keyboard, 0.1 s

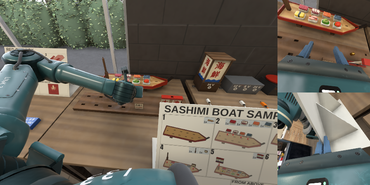R 446 309 81, -88 44 -18, 8 51 86, 3. L -31 334 414, 8 62 78, 100 0 -9, 68. Base. Head 20 40. Camera 1216, 0 64 77, 100 0 0

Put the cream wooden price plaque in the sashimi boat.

R> x2 L> d9 f8 s7
